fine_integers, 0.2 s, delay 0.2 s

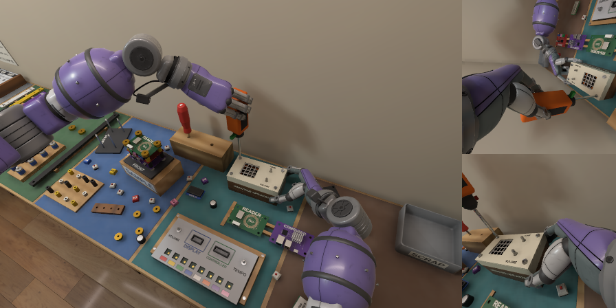R 592 -84 37, -8 80 -59, 100 10 0, 74, tips 15 3 125, 24 92 126, 6 91 125, -10 42 56. L 609 48 253, 67 -16 -72, 27 96 3, 36, tips 18 -25 128, 23 -77 129, 2 -75 131, -16 -74 126. Base. Camera 182 -198 630, 58 36 -74, 45 -89 -7
59193,-8368,3665,-15629,-17202,-7957,7369,1502,276,12455,2361,9168,12567,620,9121,12529,-1000,4235,5628,60911,4838,25332,3421,23554,-910,3578,1814,-2506,12804,2255,-7651,12933,198,-7518,13076,-1612,-7365,12573,0,0,0

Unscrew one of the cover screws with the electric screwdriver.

59166,-8369,3669,-15612,-17209,-7942,5870,1806,5002,11660,2183,6565,12386,593,6839,12134,-995,4158,5671,60873,4910,24392,3413,23546,-905,2115,1372,-6428,11576,2204,-6377,12863,332,-6123,12750,-1360,-5850,12216,1,6,3
